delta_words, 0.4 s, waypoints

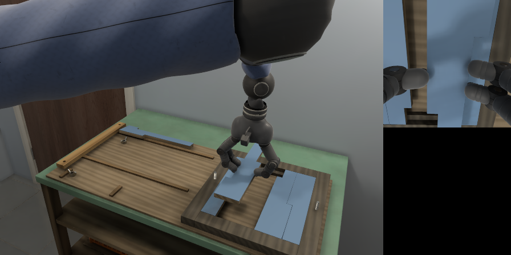R 162 541 755, -2 100 1, -89 -2 46, 43, tips 0 -33 160, 15 33 161, -15 33 161. Base. Camera 648, 1 47 88, 100 -1 0

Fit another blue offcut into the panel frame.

R right 17 down 24 near 15 tipaway 0 close 15t500509497i500493498m500493498 B500500500
